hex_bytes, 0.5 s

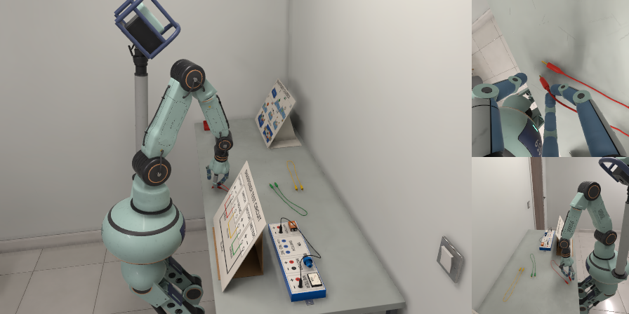R -131 1007 1651, -19 96 19, 67 27 -69, 29, tips 0 -50 147, 8 4 147, -7 4 147. Base. Camera 1054, -2 47 88, 100 4 0

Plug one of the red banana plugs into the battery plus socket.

808713781BAA8167FDCC9800800800800800800800800800800800800
